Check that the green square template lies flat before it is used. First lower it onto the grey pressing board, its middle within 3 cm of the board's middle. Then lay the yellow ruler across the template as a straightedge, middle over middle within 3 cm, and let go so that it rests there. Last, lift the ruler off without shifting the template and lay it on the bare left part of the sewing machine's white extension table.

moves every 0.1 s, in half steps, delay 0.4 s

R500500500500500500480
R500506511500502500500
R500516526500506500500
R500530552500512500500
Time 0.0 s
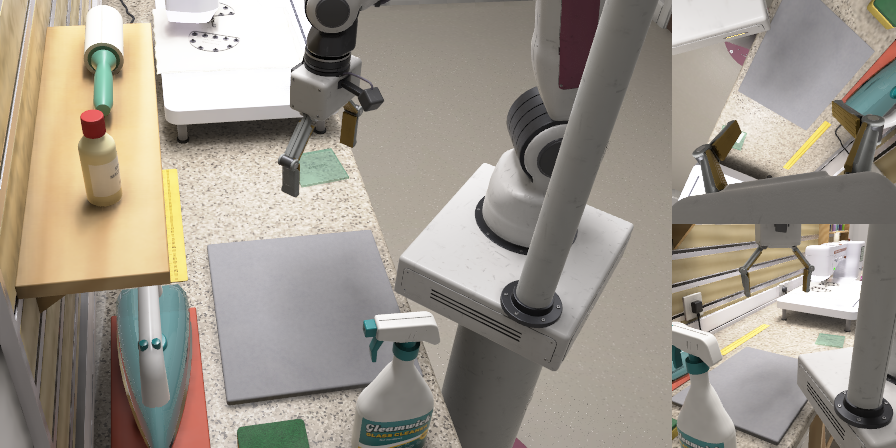C541 R504684491500600500445500417144

R500546578500518500500
R501558600500522500500
R503564612502526501500
R501566617502528501500
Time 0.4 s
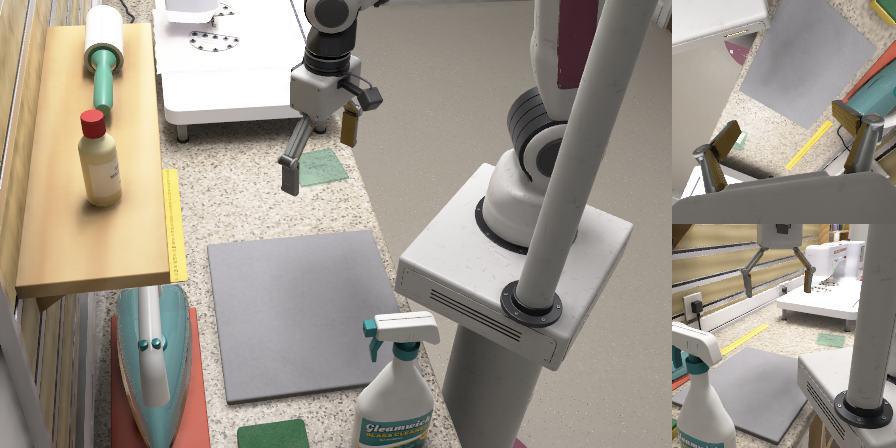C541 R504685494500600500443500418139

R502568618502528501500
R502570620502528501500
R502568620503526499500
R502568620504526500500
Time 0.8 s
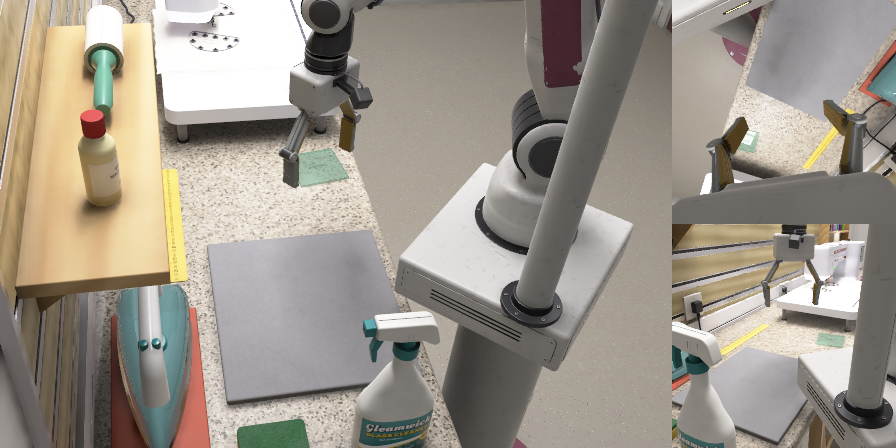C541 R504694509500600499433499425124

R500568619504526500500
R502570620504528502500
R502570620502528501500
R501572617502530501500
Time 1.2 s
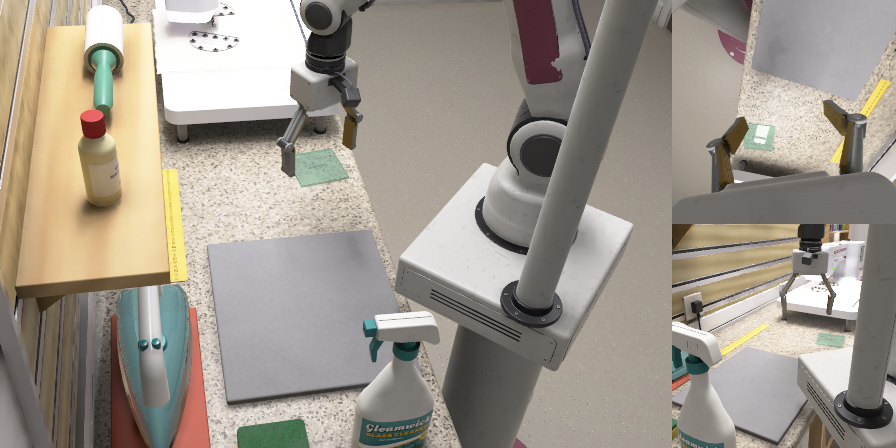C541 R505706529500600498423499437124

R499576615503532499500
R502584605503528499500
R500590593504522500500
R500586572504512502500
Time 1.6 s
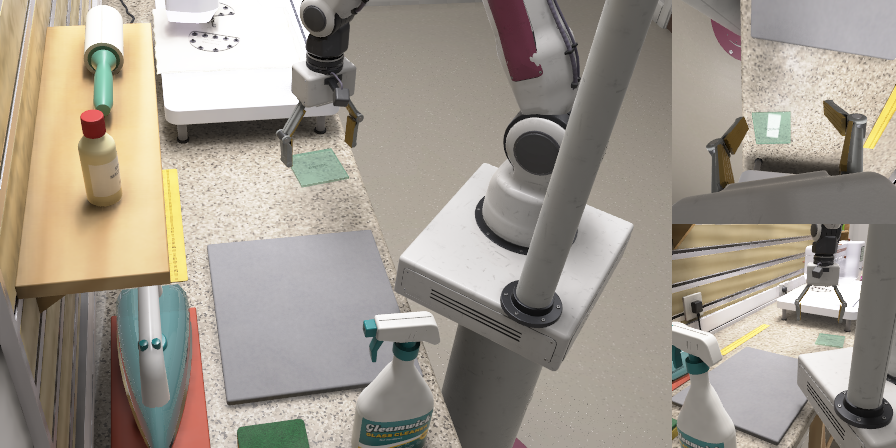C541 R505717548500600499414499450124

R500574546
R501552524502502501500
hold
hold
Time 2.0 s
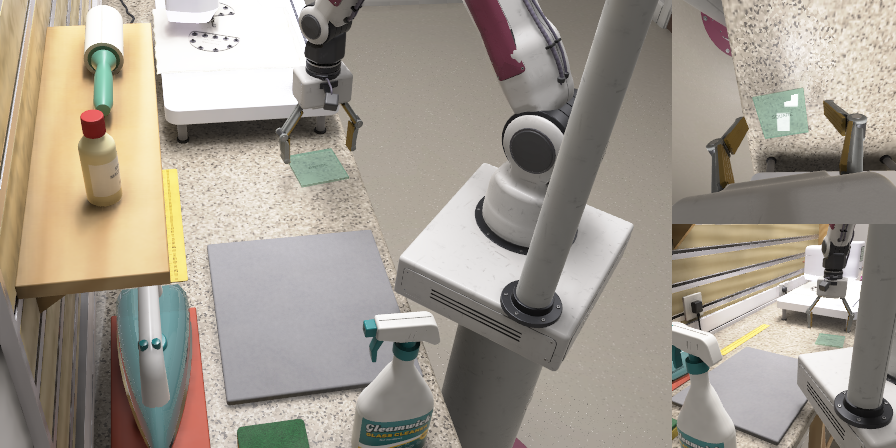C541 R505731565501600499407500463124

hold
hold
R500502500
R497506501
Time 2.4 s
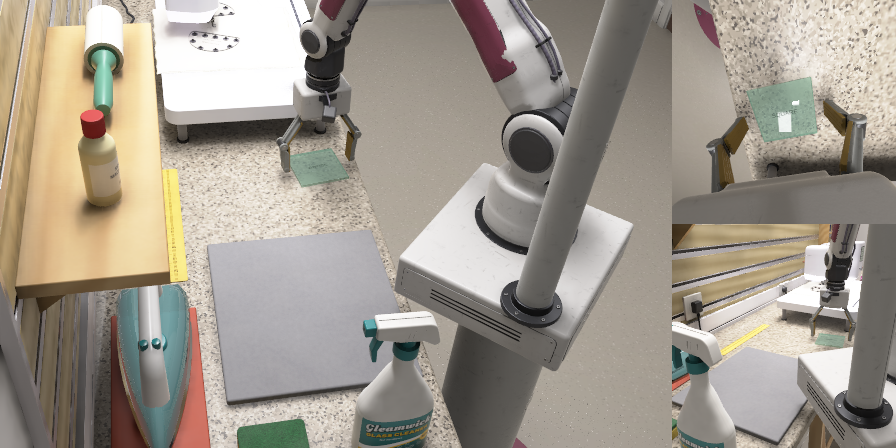C541 R505739569500600500406500465124

R497510503
R497514503
R499514502
R500514500
R500514500
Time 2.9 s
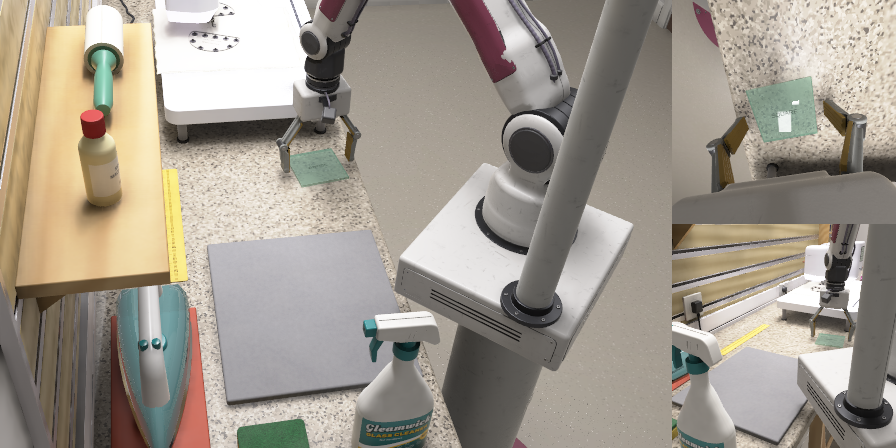C541 R505739569500600500407500465124

R500516500
R500516500
R500500500
hold
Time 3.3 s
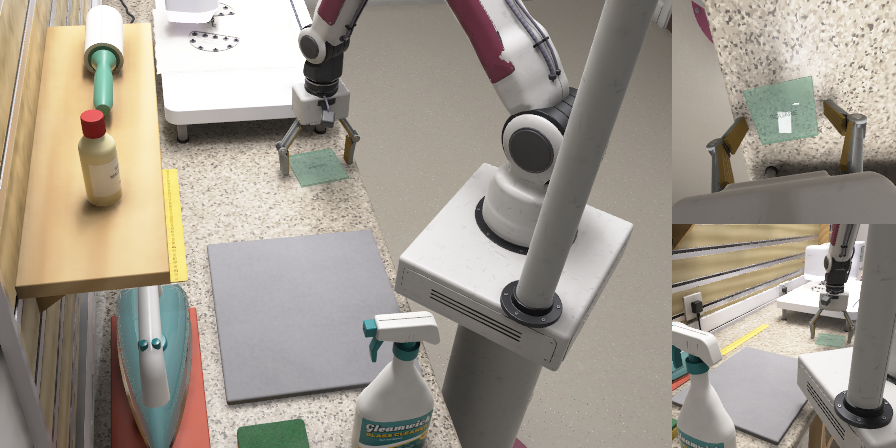C541 R505742570500600500407500465124

hold
hold
hold
hold
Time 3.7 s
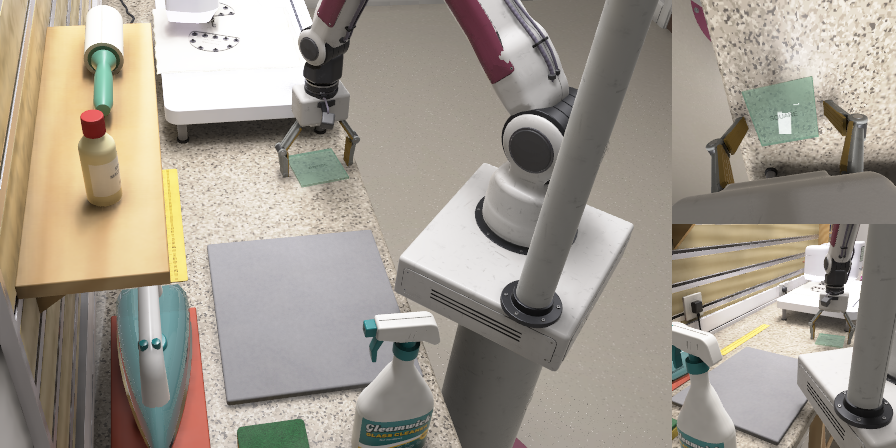C541 R505742570500600500407500465124

R500494500
R500488500500500500490
R500488500500500500464
hold
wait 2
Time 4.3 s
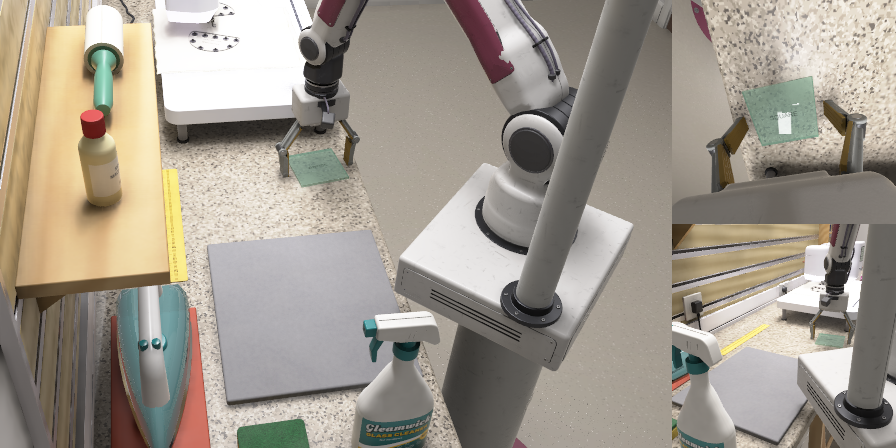C541 R505742570500600500406500465124

hold
hold
hold
R501480498
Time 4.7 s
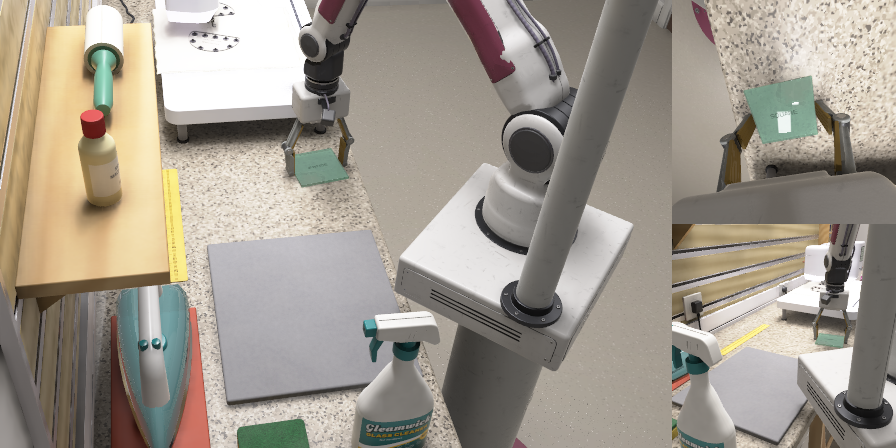C541 R505741570500600500407500465099

R500462489
R499440465500502500500
R499434436
R496444405500504500500
R497462384500506500500
R498480371498508499500
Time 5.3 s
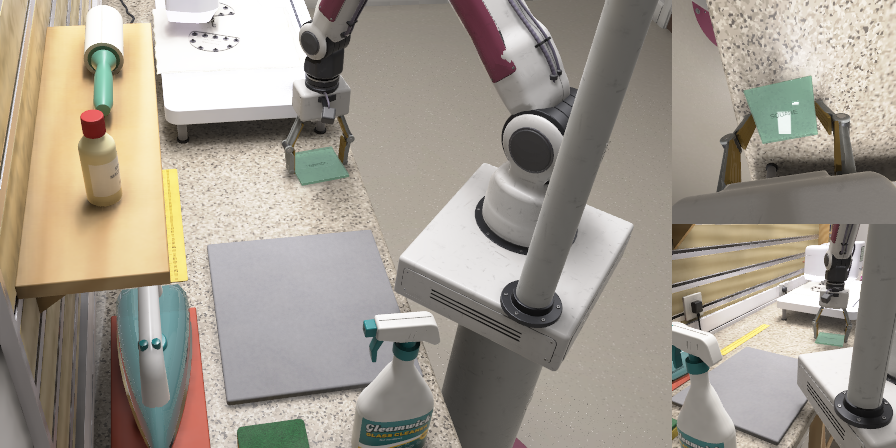C541 R505738569500600500407500465099

R498492367
R498496367498506499500
R496500366498506499500
R496500364497506501500
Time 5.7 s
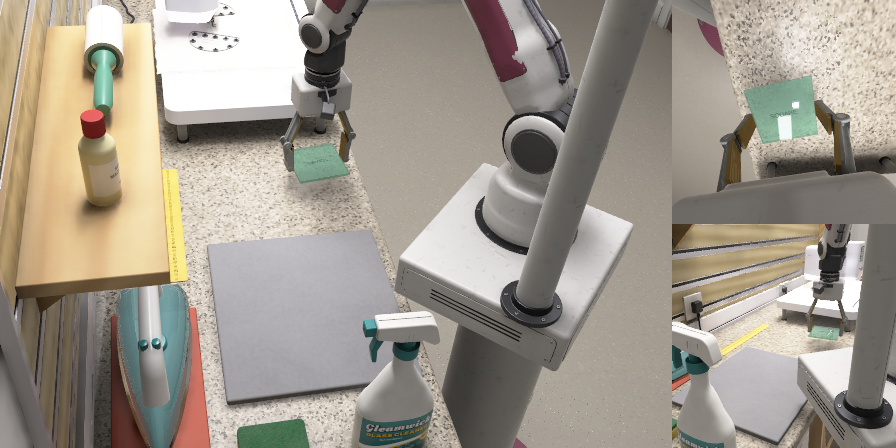C541 R504729556500600501406500467099

R496500364497506501500
R496500364497506501500
R496500364497508501500
R496500364
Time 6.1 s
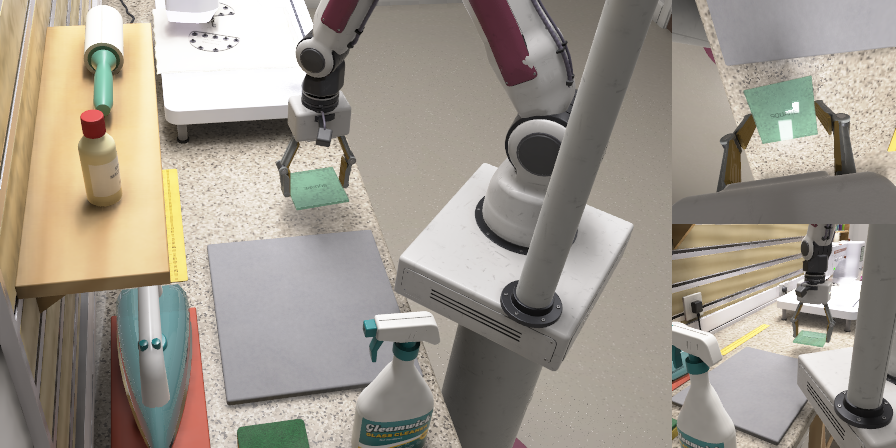C541 R504728535500600501405501470099

R496500364497506501500
R496502364498506499500
R496506366498508499500
R496516370498508499500
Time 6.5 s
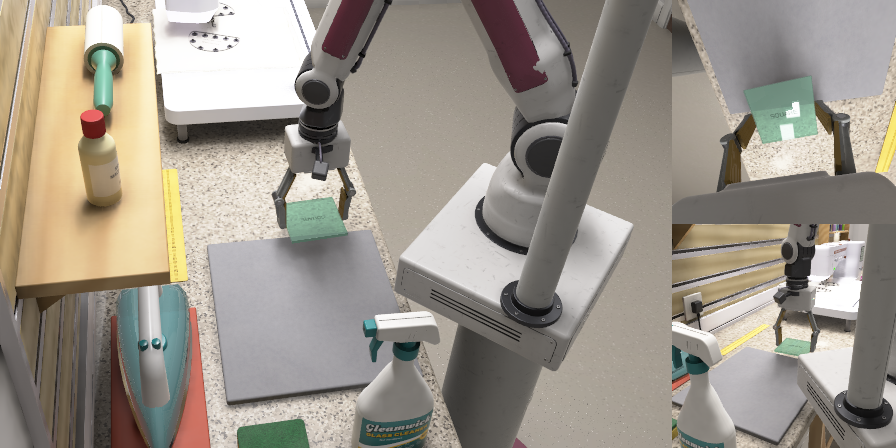C541 R503728512500600501404500474099

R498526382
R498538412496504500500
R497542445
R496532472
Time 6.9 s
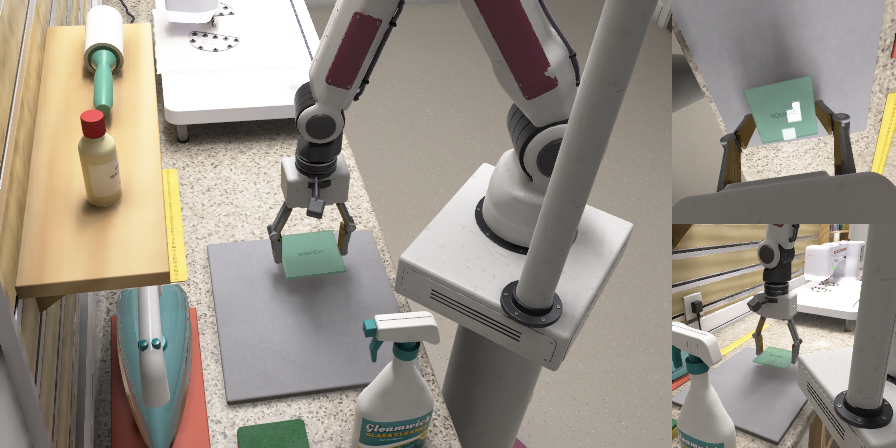C541 R502728490500600501403500477099

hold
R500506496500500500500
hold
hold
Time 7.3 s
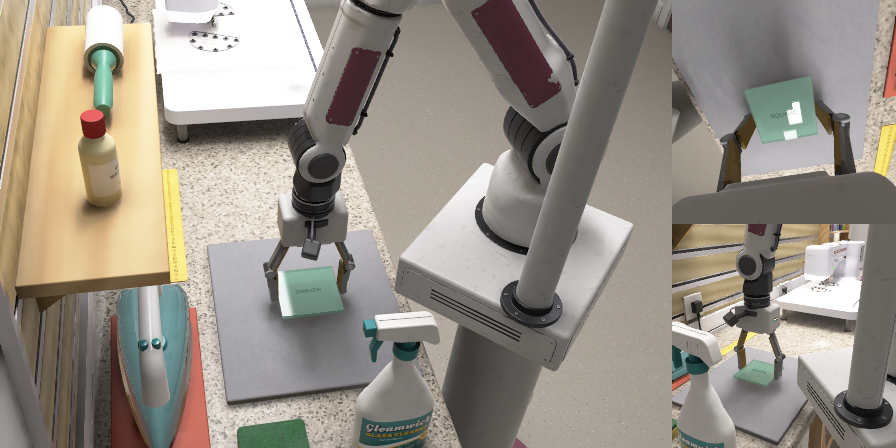C541 R502733474500600501402500480099

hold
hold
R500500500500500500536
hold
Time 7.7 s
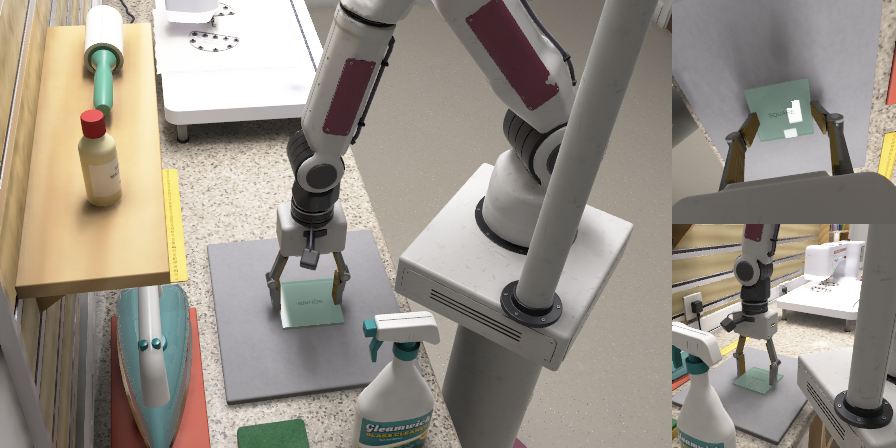C541 R502735473500600500402500480088

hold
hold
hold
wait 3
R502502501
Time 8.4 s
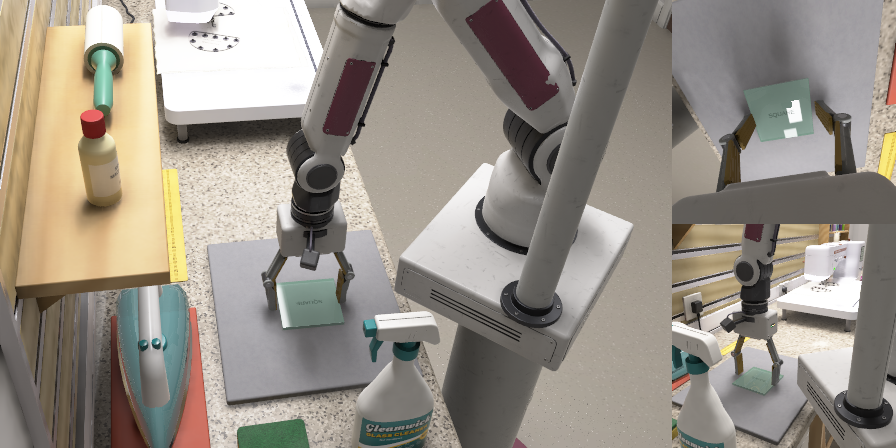C541 R502735473500600500402500480113

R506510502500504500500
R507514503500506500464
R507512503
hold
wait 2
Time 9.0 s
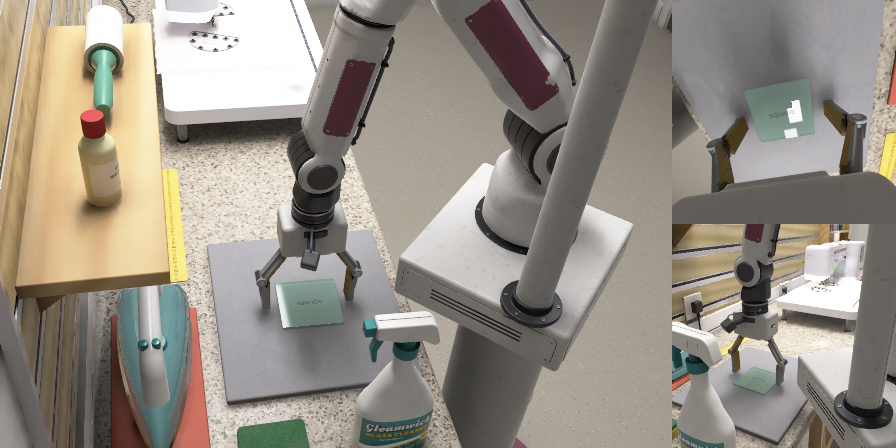C541 R502736473500600500402500481124

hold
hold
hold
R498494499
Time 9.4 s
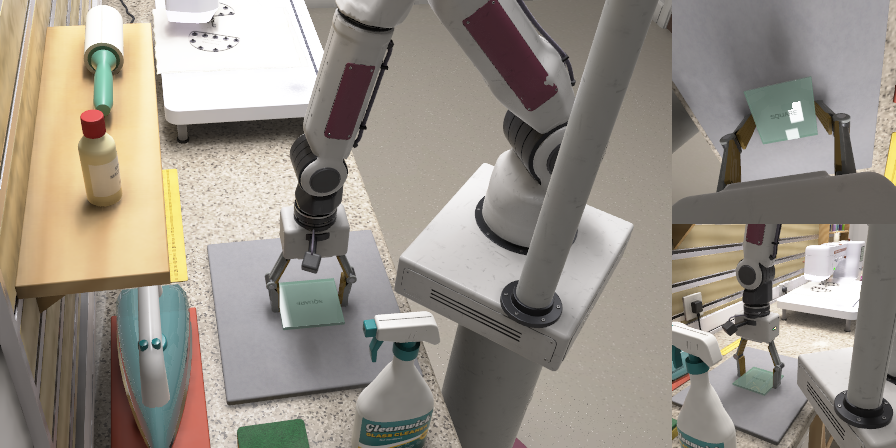C541 R503737473500600500401500483099

R494486498500498500500
R493480495500496500500
R493480495500494500500
R494484498
R498492499
hold
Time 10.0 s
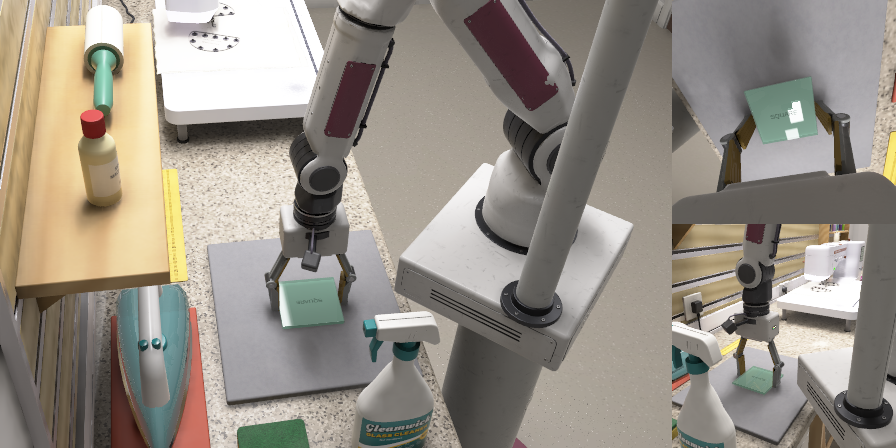C541 R503736473500600500402500482099

hold
hold
R500504500
R500508500
